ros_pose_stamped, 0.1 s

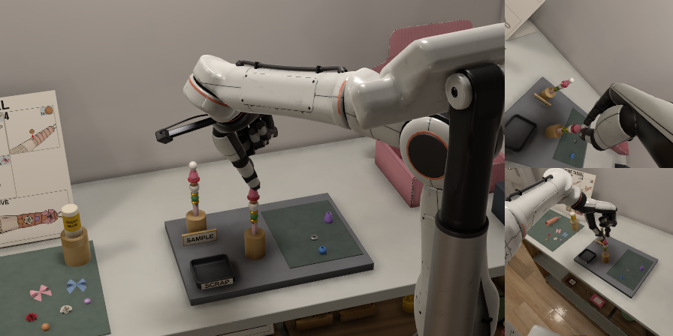R 578 -26 199, -16 -29 -94, 88 -47 -1, 0, tips 22 52 177, 23 81 179, 10 64 89, -15 61 80, -31 59 72. Camera -509 717 1016, 70 -48 -52, -58 -82 -3
pose: {position: {x: 0.5778, y: -0.0261, z: 0.1986}, orientation: {x: 0.846, y: 0.506, z: -0.146, w: 0.084}}
gripper: {position: 0.0000}
thumb: {thumb_x: 0.0218, thumb_y: 0.0520, thumb_z: 0.1767}
index: {index_x: 0.0225, index_y: 0.0808, index_z: 0.1785}
middle: {middle_x: 0.0095, middle_y: 0.0640, middle_z: 0.0894}
ring: {ring_x: -0.0145, ring_y: 0.0610, ring_z: 0.0799}
little: {little_x: -0.0312, little_y: 0.0594, little_z: 0.0724}

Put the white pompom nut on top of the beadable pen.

pose: {position: {x: 0.5789, y: -0.0264, z: 0.1990}, orientation: {x: 0.927, y: 0.330, z: -0.168, w: 0.058}}
thumb: {thumb_x: 0.0244, thumb_y: 0.0630, thumb_z: 0.1737}
index: {index_x: 0.0235, index_y: 0.0720, index_z: 0.1758}
middle: {middle_x: 0.0094, middle_y: 0.0639, middle_z: 0.0892}
ring: {ring_x: -0.0149, ring_y: 0.0612, ring_z: 0.0799}
little: {little_x: -0.0305, little_y: 0.0594, little_z: 0.0723}
